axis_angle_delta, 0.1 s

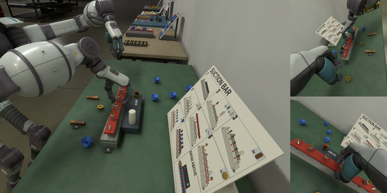R 779 103 77, -1 0 -100, 96 30 0, 28, tips 21 33 153, 34 82 155, 9 82 155. L 613 388 185, 0 1 -100, -87 49 0, 18, tips 21 -39 153, 34 -77 155, 9 -77 154. Base. Camera 1069 -444 497, -25 80 -54, 94 33 5

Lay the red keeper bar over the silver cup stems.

right position: 0.0 0.0 0.1; rotation: 0.14 0.73 0.67 0.1; gripper: 1.5; thumb: 0.0 -0.1 0.0; index: 0.0 0.1 0.0; middle: 0.1 0.0 0.0
left position: 0.0 0.0 0.0; gripper: 1.9; thumb: 0.0 0.0 0.0; index: 0.0 0.0 0.0; middle: 0.0 0.0 0.0
base: 0.0 0.0 0.0
